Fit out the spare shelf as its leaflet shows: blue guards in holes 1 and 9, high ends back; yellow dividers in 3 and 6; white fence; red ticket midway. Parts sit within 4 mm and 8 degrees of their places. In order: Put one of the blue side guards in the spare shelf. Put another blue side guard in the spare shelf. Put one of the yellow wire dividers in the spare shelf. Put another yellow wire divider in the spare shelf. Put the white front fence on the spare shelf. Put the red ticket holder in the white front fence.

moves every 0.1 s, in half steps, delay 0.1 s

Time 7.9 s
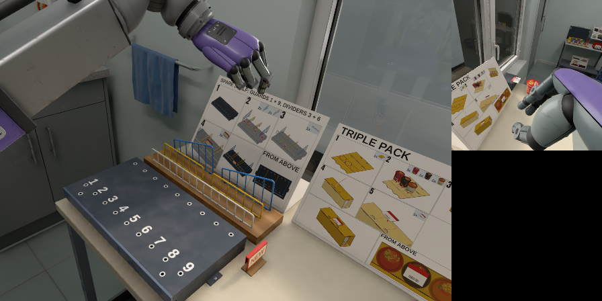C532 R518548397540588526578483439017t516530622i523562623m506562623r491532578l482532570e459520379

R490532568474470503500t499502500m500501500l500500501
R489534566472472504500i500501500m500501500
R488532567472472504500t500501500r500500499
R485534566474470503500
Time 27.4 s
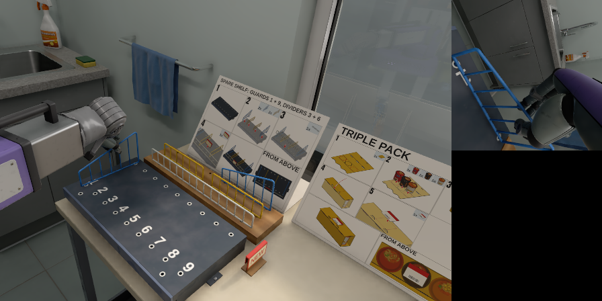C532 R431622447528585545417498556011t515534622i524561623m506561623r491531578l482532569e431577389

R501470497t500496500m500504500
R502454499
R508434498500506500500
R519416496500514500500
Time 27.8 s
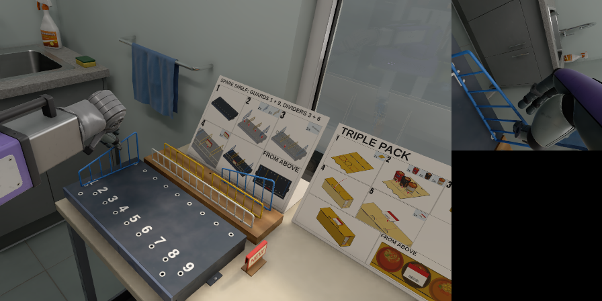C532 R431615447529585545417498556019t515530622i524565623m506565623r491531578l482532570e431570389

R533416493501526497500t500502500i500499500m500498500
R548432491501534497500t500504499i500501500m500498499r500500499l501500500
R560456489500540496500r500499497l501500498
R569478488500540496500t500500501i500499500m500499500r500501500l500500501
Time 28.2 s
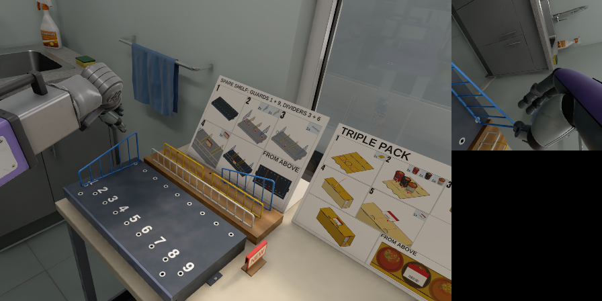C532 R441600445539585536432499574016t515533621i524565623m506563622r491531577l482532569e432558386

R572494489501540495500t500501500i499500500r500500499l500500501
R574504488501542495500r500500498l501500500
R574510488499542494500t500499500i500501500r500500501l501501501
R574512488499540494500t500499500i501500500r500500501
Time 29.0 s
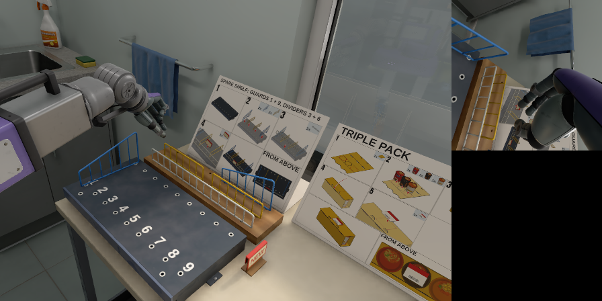C532 R471603441557582508483502599013t515535621i524565623m506562623r492531576l482531568e438561388

R575512487499540494500l500501502
R576514489499542494500
R575514490500542496500t500499500i500501500l500500501
R575514490499542494500
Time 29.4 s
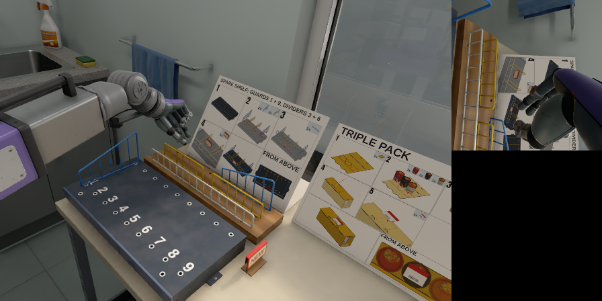C532 R487605438559580491511503599015t515532622i523562623m506563623r492531578l482532570e444564393

R575514490499540494500
R575514490499540494500
R576512489500540496500
R575514487500542496500
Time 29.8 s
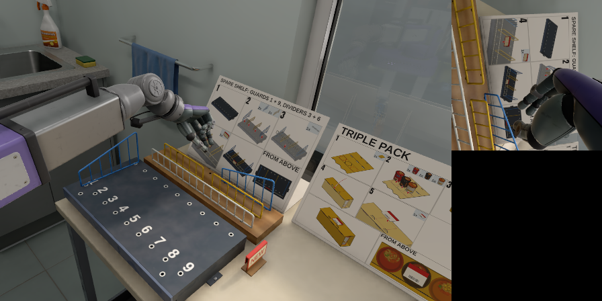C532 R502608436556579475539502592016t515532622i523563623m506563623r492531578l482532570e452567400

R578516488499542494500
R583518487499540494500
R587520487500536496500
R583526485500526496500
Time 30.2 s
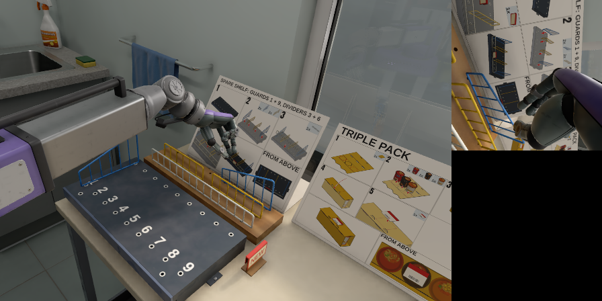C532 R516611434550577461560501580016t515532622i523563623m506563623r492531578l482532570e464570409

R565530488498516497500
R542530490
R520526495
R507520496
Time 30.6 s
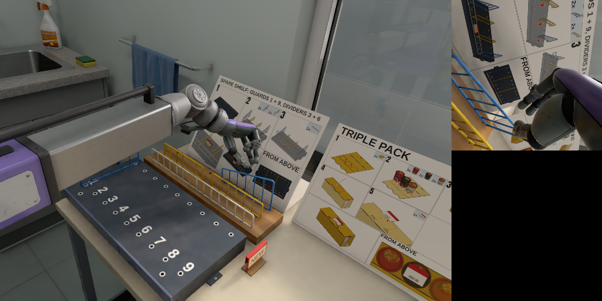C532 R528617432547576456568501573016t515532622i523563623m506563623r492531578l482532570e472576411

R501512497
hold
hold
hold
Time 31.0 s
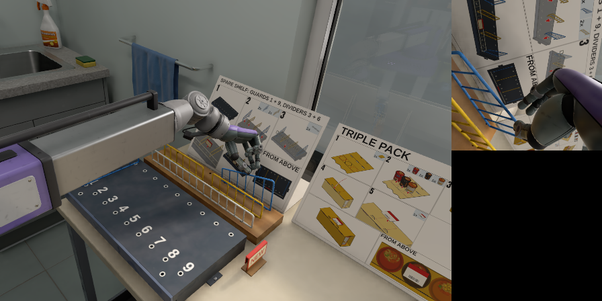C532 R528619432547576456568501573016t515532622i523563623m506563623r492531578l482532570e472578411

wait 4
R498504497
R498514497
R498524497
R500530496503500501500t500502500m500499500
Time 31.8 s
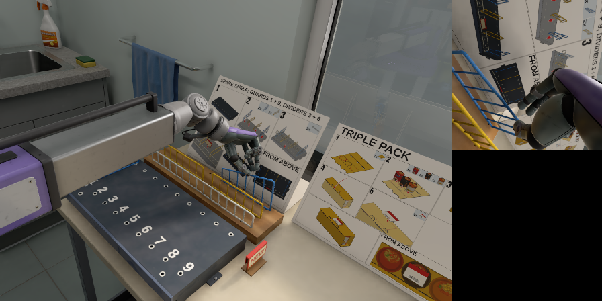C532 R528623432547576456568500573016t515532622i523563623m506563623r492531578l482532570e472580411

R500526496t500505500i500496500m500495500
R500514496t500505500
R499504498t500505500m500495500
Ri500497499
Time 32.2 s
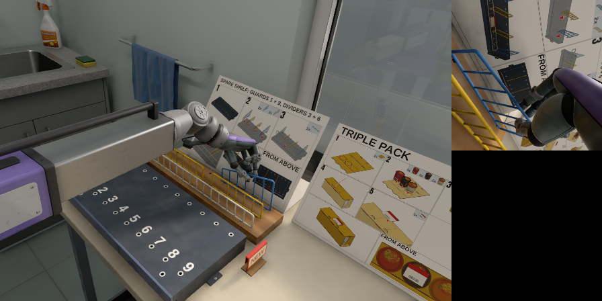C532 R528626431547577456568500573007t515537622i523560622m506558623r492531578l482532570e472583410

Rt500503499i500499500r500500499
Ri500499500r500500497l501500498
Rt500502500i500502500m500497500r500501500l500501501
Rt500503501i500498500m500495500
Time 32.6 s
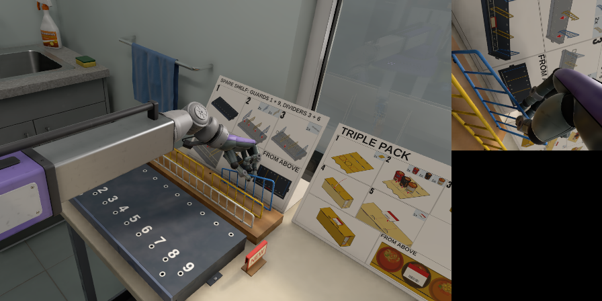C532 R528626432547577456568500573002t515540621i523559622m506556623r492531577l482532569e472584410

Ri500496499m500495500r500500501
Rt500499500m500500499
Ri500496499m500501499
hold
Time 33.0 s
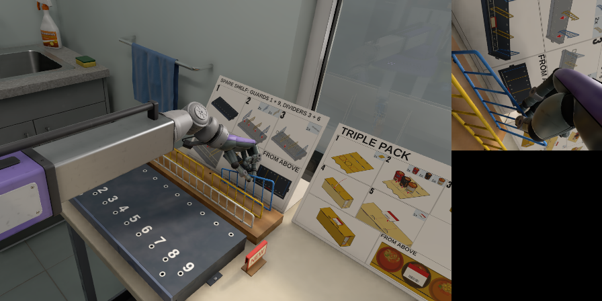C532 R528626432547577456568500573001t515539622i523555621m506555623r492531578l481533571e472584410

Ri500497499
Rt500505498i500501500m500498499r500499498l501499499
Rr500499496l501499497
Rt500504499
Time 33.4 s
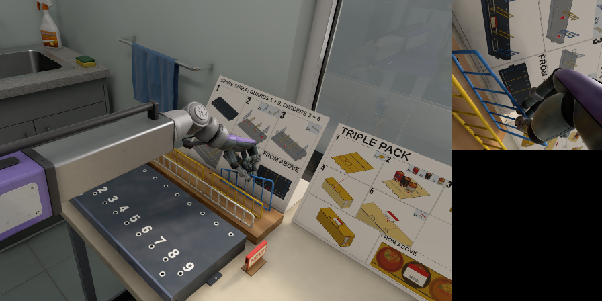C532 R528626432547577456568500573000t515541621i523555621m506555622r492531576l482532568e472584410

Rr500499496l501500497
hold
Rr500500497
hold
R499496498
R502492499
R503482501
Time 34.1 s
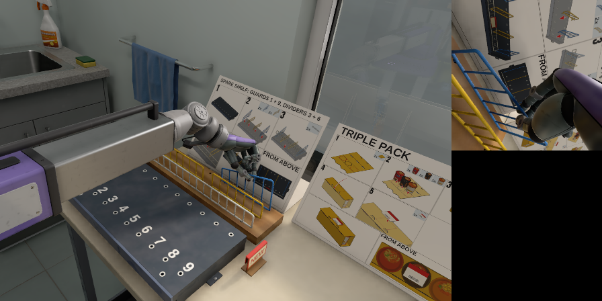C532 R528626432547577456568500573000t515541622i523555621m506555622r492530573l482532566e472583411

R505472501
R504458502
R503444501500498500500
R500432496500490500500
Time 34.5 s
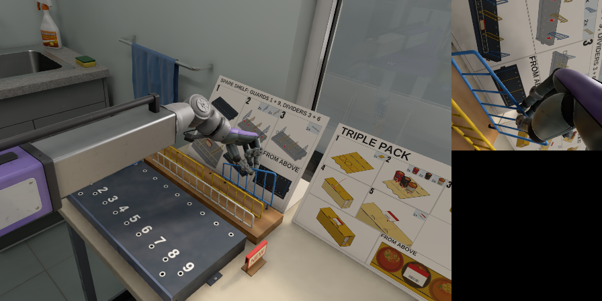C532 R529619433547577457567500574000t515541622i523555621m506555622r492530573l482532566e473577411

R498422492500482500500
R496422484499474503500
R493428479500466504500
R490438474500462504500
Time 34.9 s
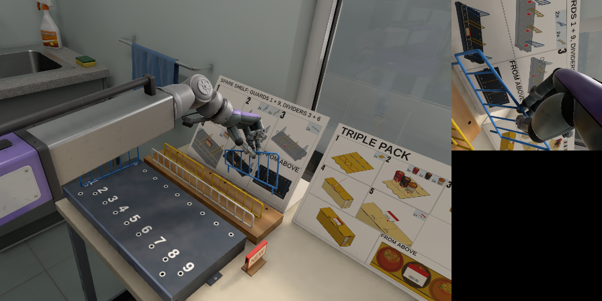C532 R528603430554578467551502586000t516541622i524555621m506554622r492530573l482532566e473564403

R486448467502460503500
R484458461502460503500
R480468454500460504500
R478480450500460504500
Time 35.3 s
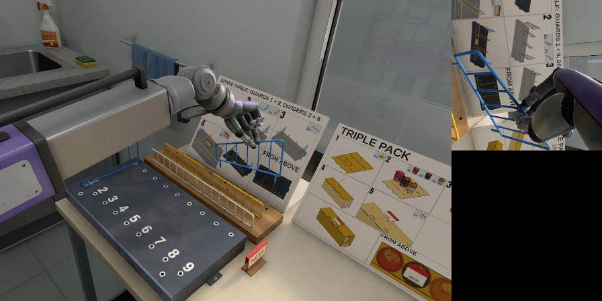C532 R525596425558579481529502596000t516541622i524555621m506554622r492530573l482532566e474556388

R478490446500460504500
R477498444500460504500
R477504444500460504500
R477510444501460506500
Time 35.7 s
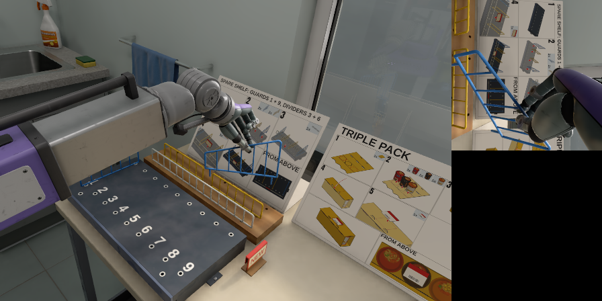C532 R520595414560580500497503600000t516541622i524555621m506554622r492530573l482532566e475555372

R478512441499460507500
R479514443499460507500
R478514446500460504500
R478514446500458504500
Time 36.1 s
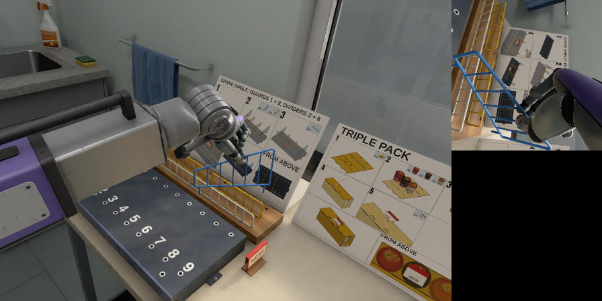C532 R515598404555582516470502595000t516541622i524555621m506554622r492530573l482532566e478557357

R478514446499460507500
R480516445499460507500t499501500i500498500l501500500
R480516445499460505500
R480518445499458505500
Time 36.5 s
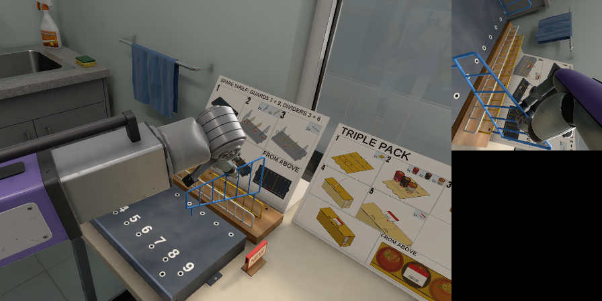C532 R512601395548583529447501585000t515541622i524555621m506554622r492530573l482532566e483559346

R478518446499460505500t500502499m500498500
R480522445499462507500t500503499
R477524444497468506500
R480528449499474505500m500498499
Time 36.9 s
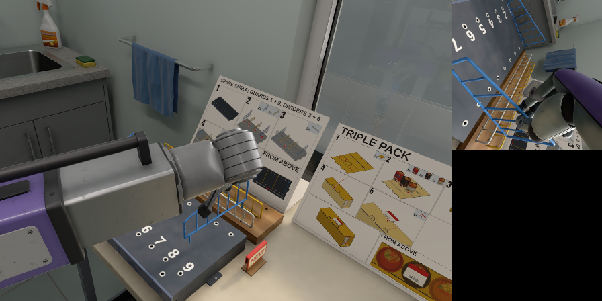C532 R506605383536584540426499567000t515541622i524554621m506554623r492530573l482532565e489563337

R481530455498484504500i499498499
R487528468498492504500
R492522482
R498516492498498501500
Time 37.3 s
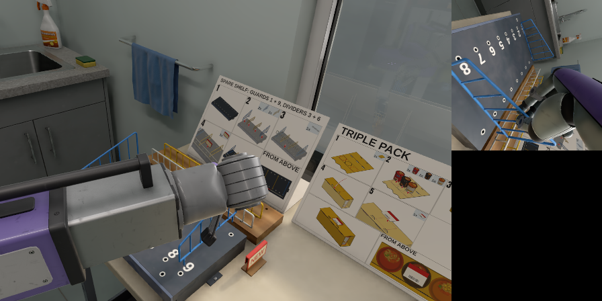C532 R504611378532585542422499563000t515541622i523553620m507553622r492530573l482532565e489567332

R498512497
R499506498
hold
hold
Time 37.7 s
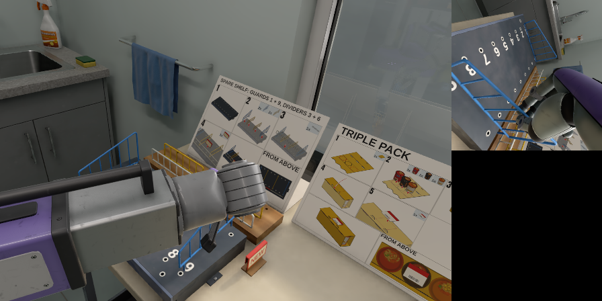C532 R504612378532585541422499562000t515541622i523553620m506553622r492530573l482532565e489569332

hold
R498500497500502500500
R497500495500504500500
R498500492500506500500
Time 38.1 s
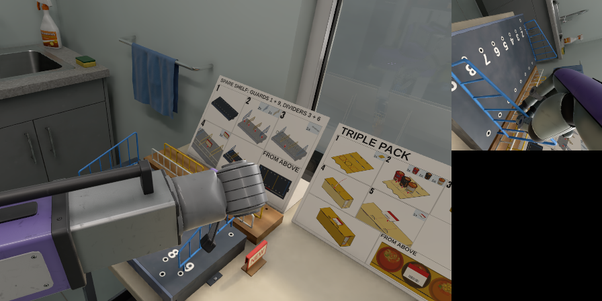C532 R504612378532585541423499564000t515541622i523553620m506553622r492530573l482532565e488569332

R498500492500508500500
R498502492502508499500
Rt501503499i501500500
R497500495500502500500
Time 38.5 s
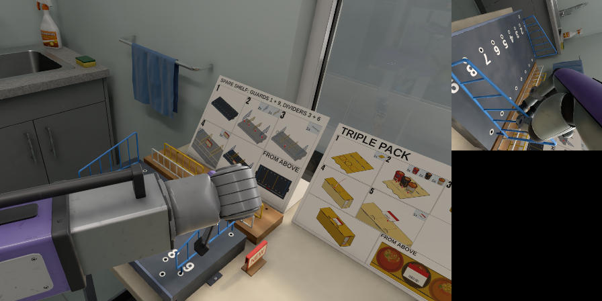C532 R504613377534585540426499567000t515542622i523554620m507553622r492530573l482532565e486569331

R498498497
hold
hold
hold
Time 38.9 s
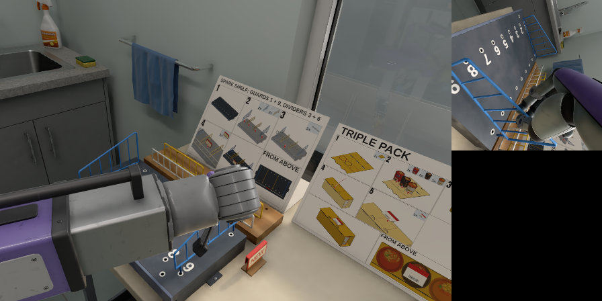C532 R504613376534585539426499567000t516542622i524554621m507553622r492530573l482532565e486569330

R500498500
R498500501500498500500
R498504501
R499508498
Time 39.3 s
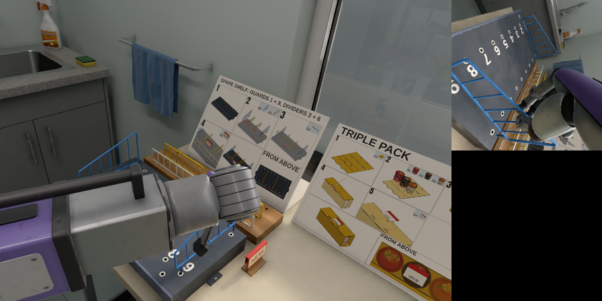C532 R504614377534585539425499566000t516542622i524554621m507553622r492530573l482532565e486570331

R499508498
R499506498
hold
hold
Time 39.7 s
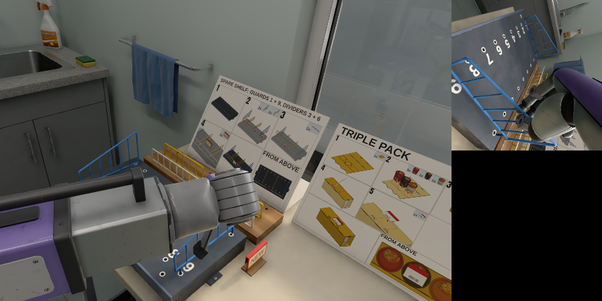C532 R504615377534585540425499566000t516542622i524554621m507553622r492530573l482532565e486571331

hold
R499500498500496500500
R497500499500494500500
R497500499
hold
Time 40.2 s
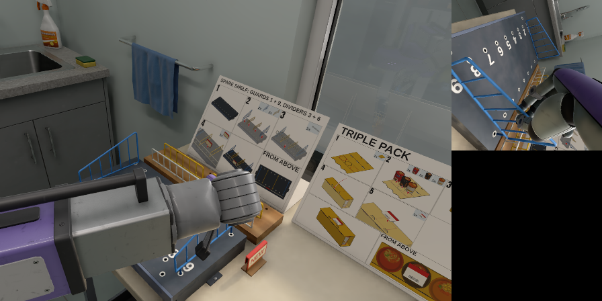C532 R503615377533585540423499564000t516542622i524554621m507553622r492530573l482532565e487571331

R499504498
R499508498
R499510498
R499506498
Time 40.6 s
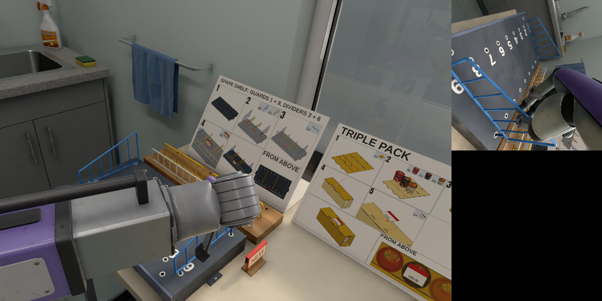C532 R503617377533585540424499564000t516542622i524554621m507553622r492530573l482532565e487573331

hold
hold
hold
R502504499
R504510502
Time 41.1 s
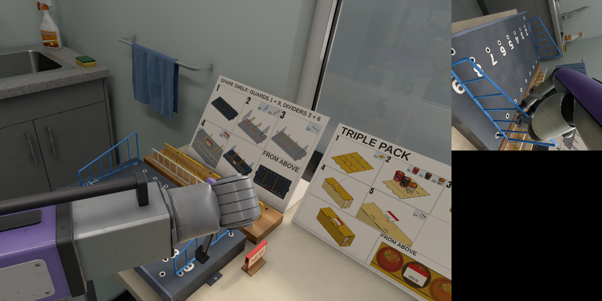C532 R503618377533585540424499564000t516542622i524554621m507553622r492530573l482532565e487573331

R505514504
R503514505
R501510502
R500506500
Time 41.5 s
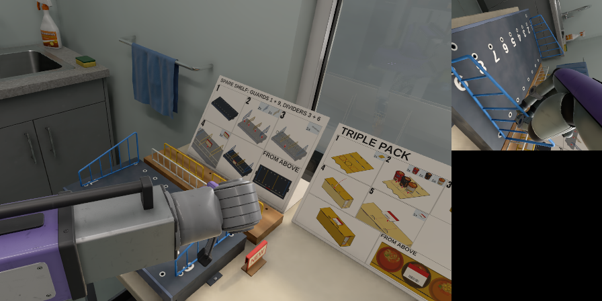C532 R504621378533585540423499564000t516542622i524554621m507553622r492530573l482532565e488576332

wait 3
Rt500501500
Rt499500500m500499500r500500501l500500501
Rt500499500i500501500m500501500r500500501l500500501
Rr500500499l501500500
Rt500499500i500502500m500502500r500500499l500500499
Rt500498500i500502500m500502500
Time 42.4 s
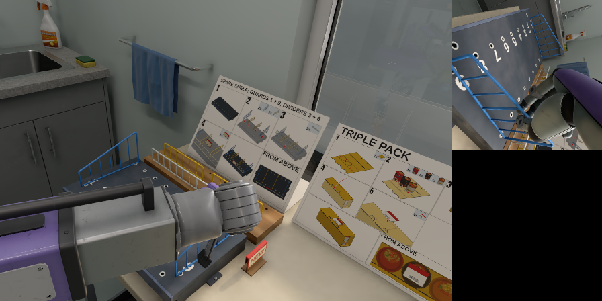C532 R504621378533585540424499564000t515541622i524555621m507555622r492530573l482531565e488576332

Rt500495500i501505501m500505500r500500501l500500501
Rt500494500i500507502m500506500r499501503l500501503
Ri500507502l500501504
Rr499501503l500501504
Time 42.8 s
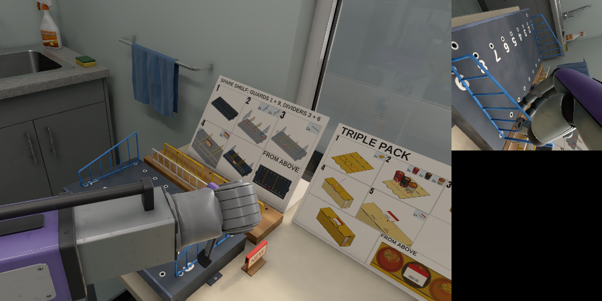C532 R504621378533585540424499564011t515535622i524562622m507560622r491531575l482532568e488576332

R502494499t500496500i500506500m500504500r500500502
R501486497t500495500m500504500
R499472498
R499458498i499500500
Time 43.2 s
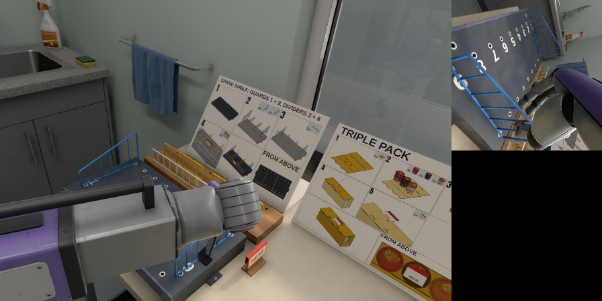C532 R504619378533585540424499565020t515531622i524568622m507564622r491531578l481532570e488574332

R499446498i499498500
R499438498
R499444498i500498500
R499458498
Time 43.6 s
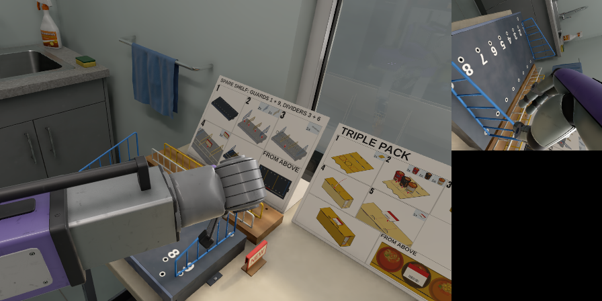C532 R504606378533586540424499565020t515530622i523566622m507565622r491531578l481532570e488565332

R500476500
R499490498
hold
hold
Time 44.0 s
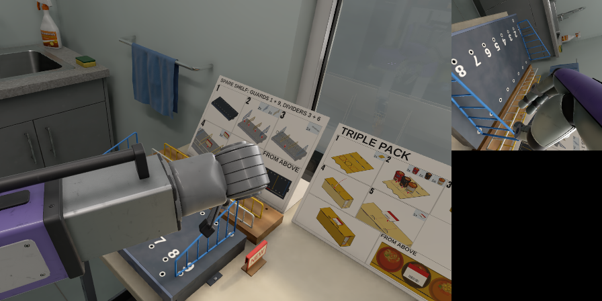C532 R504605378533585540424499564020t515530622i524565622m507565622r491531578l481532570e488562332

hold
Rt500499501i500502501
Rt500491502i499512501m499494497
Rt500477503i498525500m498484489
Rt500467500i496531496m499475473
Rt500472498i493526495m501481474
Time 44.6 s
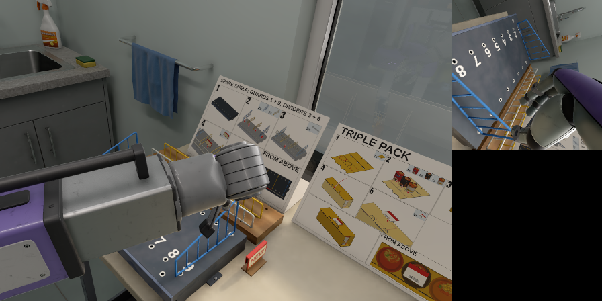C532 R504605378533585540424499564044t515509625i522589623m505548610r491531578l481532570e488562332

Rt500481497m501490482
Rm501496492
Rm500497494
Rm500498494
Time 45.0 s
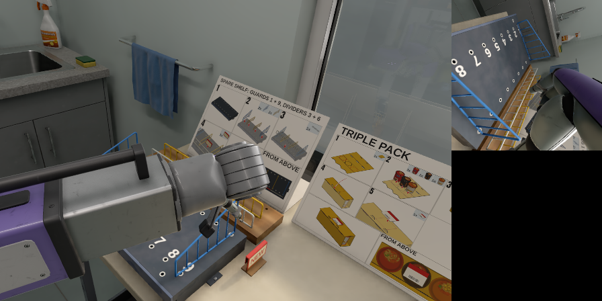C532 R504605378533585540424499564064t515491622i516603619m506537591r491531578l481532570e488562332

R498494501t500503500i499497501
R498486504t500507500i499494502
R495484519502502499500t500510500i500491503
R489488541502506499500t500511500i500490503
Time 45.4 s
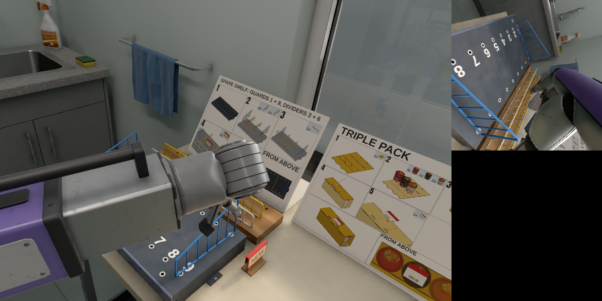C532 R504603379533585540424499564057t515495622i515599620m506536587r491531578l481532570e488561334

R481496559500516500500t500510496i500490497
R476504571500528500500t500511489i500490490
R476510571501536497500t500509487i500490485
R477514568501540497500t501509489i501490487
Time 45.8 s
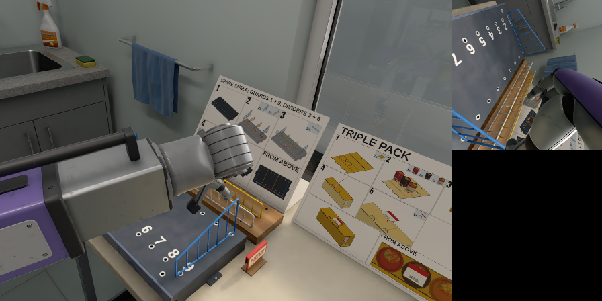C532 R501603391538586535433499574036t515510615i515585616m506536587r491531578l481532570e479562344

R478514563501540497500t501509493i502490493
R478514563501540497500t502509495i502490497
R478514563502540496500t501510497i501491499
R478516563502538496500t501510498i501491499
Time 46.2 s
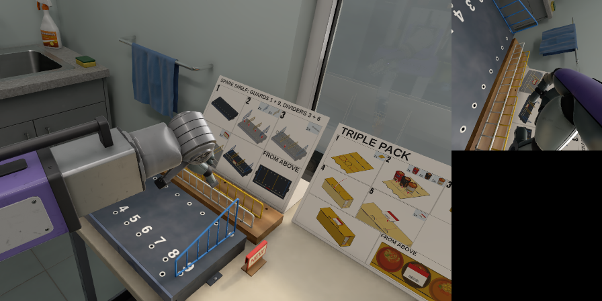C532 R497606404547585523456501590018t517521605i517572606m506536586r491531578l481532570e467564355

R479516565501540497500t500511499i500495500
R481516564501540497500i500495499
R481514564501540497500t500502500i500499500
R479516565501540497500t500496499i501496498m500500498r500500498l501500499
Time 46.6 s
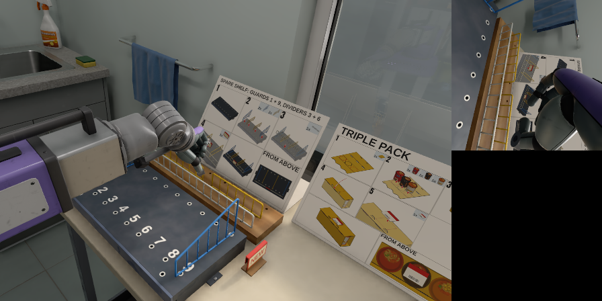C532 R493610419553584507486501599003t517532604i518565605m506536586r491531578l481532570e456567369

R479514565501540497500t500495500i500499500m500501500r500500501l501500501
R479514565502540496500t500501500i500497500r500500501
R482514565502540496500t500504500
R483516563501538497500m500500501r500500499
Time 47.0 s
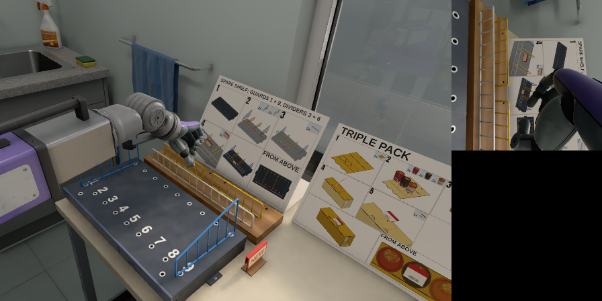C532 R489613430555584494510501600005t517530604i518563605m506537586r491531579l482532570e447570386

R481516564499540498500t500501499i500498499
R482516565501540497500t501503499i501495498m500498497r500499496l501500497
R484514564501540497500t500501500i500501500m500500501r500500499l500501500
R483516563501538497500i500502501m500500501l500500501
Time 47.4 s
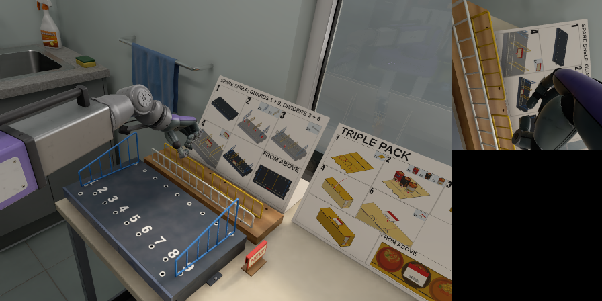C532 R486617443552583479537500593000t518533603i519559604m506535585r491531577l482532569e440573406

R482520565499538498500m500501502r500500501
R482526565499540498500i500501500
R483532563501534497500
R483542558501526497500
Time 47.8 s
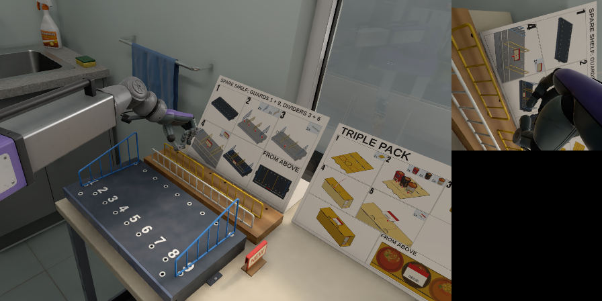C532 R482623457544582464563500578001t517533604i519562604m506536587r491531578l482532570e435578428

R487542542500514500500
R494538522
R498526508
R498518501
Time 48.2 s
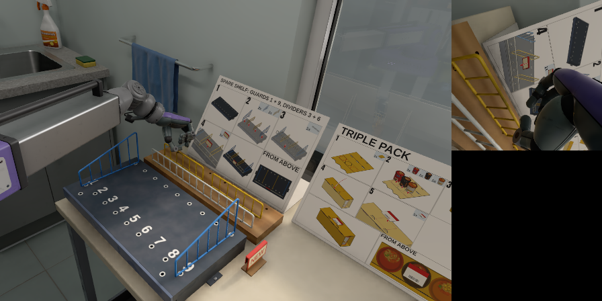C532 R480630463542582461568500574001t517533604i519562604m506536587r491531578l482532570e434585436

R499510498
hold
hold
hold
